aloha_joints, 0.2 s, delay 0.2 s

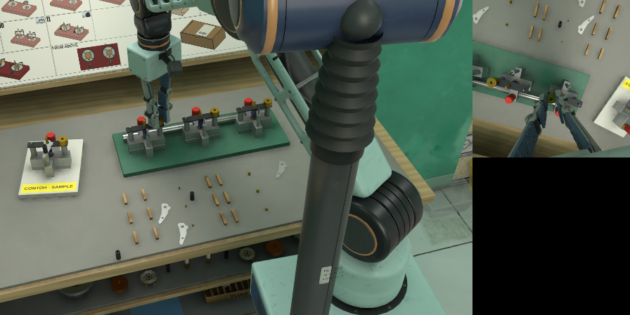R joints -35 41 -15 80 11 61 163, 552 247 103, -1 0 -100, -58 82 1, 19. Torso joints 300. Camera -565 379 979, 72 -20 -66, -24 -97 2
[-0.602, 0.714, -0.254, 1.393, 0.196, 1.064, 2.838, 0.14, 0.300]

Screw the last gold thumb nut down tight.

[-0.531, 0.704, -0.139, 1.389, 0.107, 1.061, 2.363, 0.24, 0.300]
